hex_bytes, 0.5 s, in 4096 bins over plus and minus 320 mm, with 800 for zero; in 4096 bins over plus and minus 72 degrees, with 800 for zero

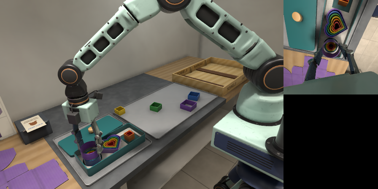R -213 457 527, 1 100 0, 95 -1 -31, 66. Base. Camera 535, -2 44 90, 100 6 0

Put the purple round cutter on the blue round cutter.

80480286780080080096F800800800
